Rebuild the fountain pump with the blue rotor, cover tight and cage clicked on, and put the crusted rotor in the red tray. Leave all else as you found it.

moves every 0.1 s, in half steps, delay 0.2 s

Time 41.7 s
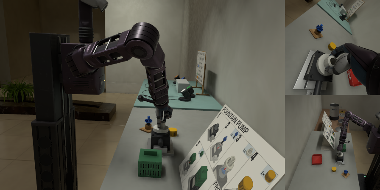C512 R521585490500600500536500593030t513518605i520560606m505561605r491536547l482535543e497495423

R498496506500474500500
R498496506500472500500
R497498508499464502500t499523493m500493498
R498498506499438502500e491594470
R496496505499412502500
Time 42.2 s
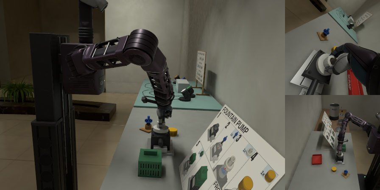C512 R521585490501600500513500599030t514518605i520560606m506561605r491536547l482535543e496503418

R496496505499392502500
R496496507499382502500
R496496507499378502500e554516571
R496494507499376502500e557494585
R496494507499378502500
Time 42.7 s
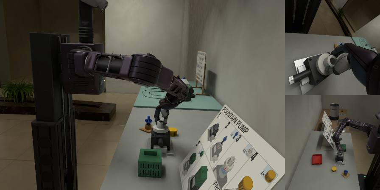C512 R522585490501600500434501575030t513519605i520561606m506561605r491536547l482535543e502518425

R494494506497380501500
R494494504497396501500e541424609
R494494504497416501500e529418599
R494494504497450501500
R495494502
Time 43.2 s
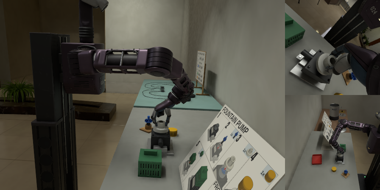C512 R522585490500600501400501497030t513519605i521561606m506561605r491536547l482535543e513507447

R495494502497494501500
hold
hold
Rt500512498i499494499m500495499
R494496504t500501500i500499500m500499500
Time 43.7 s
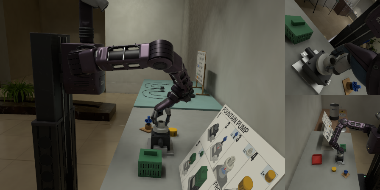C512 R522584490500600501401500487030t513519605i521561606m506561605r491536547l482535543e513506450

Rt500498500i500502500m500502500
R495498502500502500500t500497500i500504500m500504500
R497498503500514500500t499492499i500509499m500510499r500500501l500500501e498494495
R497500501500534500500t499491500i500507500m500506500r500499503
R500500500498568499500t500494500i499504500l500498504
R498500499500598500500t500499500r500499505l500499503e473514419
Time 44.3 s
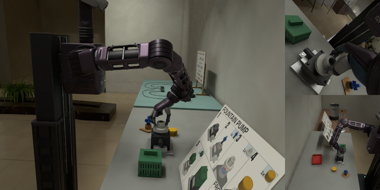C512 R521584490500600501400500496046t512510605i521569605m506569605r491535548l482535544e513505449

R498500499500618500500l501498503e457534390
R496500501500622500500r500500503l501499502
R497500501500622500500l501499502e441526395
R499498504501620498500r500500502
R499498502503620499500l500500501
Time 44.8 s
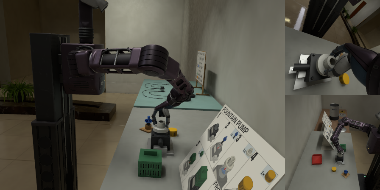C512 R521585490500600499436501577048t513509605i520570606m506569605r491534553l482532548e504510427

R499498502503614499500l500500501e460458457
R497498503503586499500r500500501
R496498505503554499500
R497500503500532500500
R499500502500528500500
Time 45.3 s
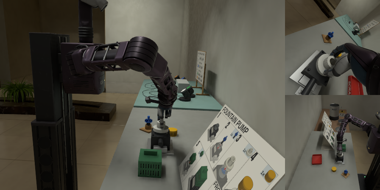C512 R521584490500600500510500600048t513509605i520570606m506569605r491534555l482532550e496502419

R497498501500526500500e506458525
R495498502500526500500e497488501
R495498502499526502500
R499500502500528500500
R500502500500534500500
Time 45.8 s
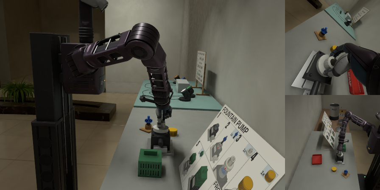C512 R521584490500600500531500595048t513509605i520570606m506569605r491534555l482532550e497497421

R499502502500560500500
R499500502500590500500
R502498501501612498500
R504496501501618498500e524564523
R501498504501608498500e548534552
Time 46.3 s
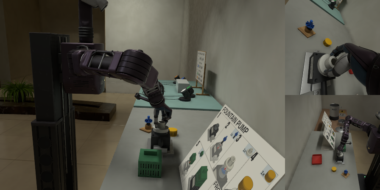C512 R521585490499600500577501564048t513509605i520570606m506569605r491534555l482532550e492518412

R499500508501592498500e566486573
R497502509500584500500
R499500504497590501500e587356659
R500498500497602501500e571346687
R502496494494614500500e543376682
